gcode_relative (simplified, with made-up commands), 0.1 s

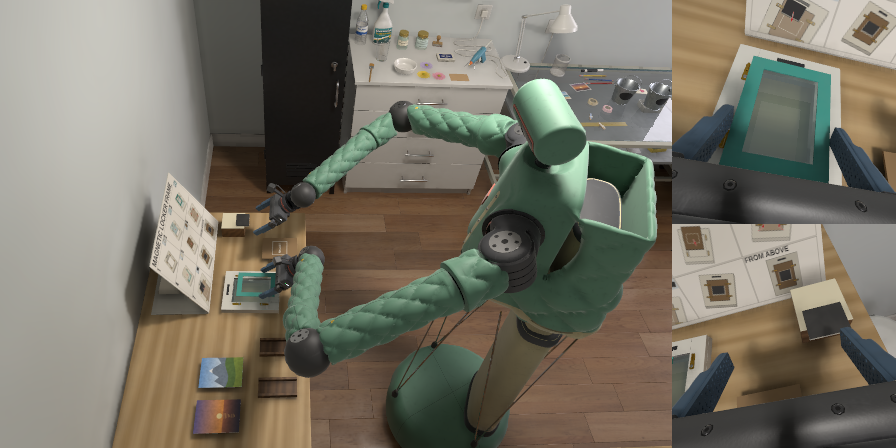R 896 -2 124, 71 29 -64, 37 -93 0, 110. L 778 208 65, 71 28 -65, 38 -93 0, 99. Camera 264 1205 1609, 18 -65 -74, -94 -34 7

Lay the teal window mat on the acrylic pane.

T2 G91 G1 X1.3 Y1.2 Z-1.6 A-0.2 B0.7 C0.0 S94.2
